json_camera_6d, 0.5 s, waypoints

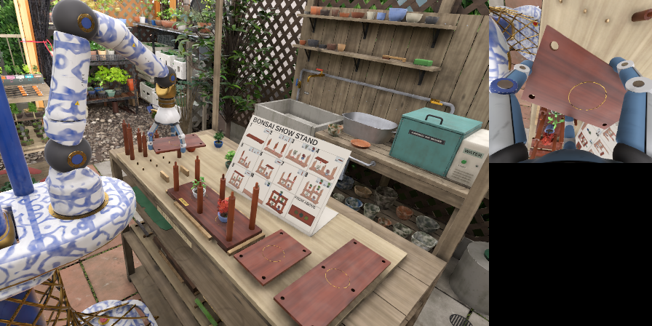R -289 -74 1111, -7 89 46, 88 -16 44, 127, tips 0 -68 149, 65 35 147, -65 34 147. Base. Camera 640, 8 -89 -46
{"arm": {"position": [-0.289, -0.074, 1.111], "rotation": [-0.467, -0.437, 0.769, 0.881, -0.160, 0.445], "gripper": 0.127, "thumb": [0.000, -0.068, 0.149], "index": [0.065, 0.035, 0.147], "middle": [-0.065, 0.034, 0.147]}, "base": [0.000, 0.000, 0.000]}

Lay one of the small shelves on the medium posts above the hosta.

{"arm": {"position": [-0.218, -0.094, 1.069], "rotation": [0.123, -0.448, 0.885, 0.990, 0.122, -0.076], "gripper": 0.112, "thumb": [0.000, -0.052, 0.151], "index": [0.028, 0.022, 0.149], "middle": [-0.028, 0.022, 0.149]}, "base": [0.000, 0.000, 0.000]}
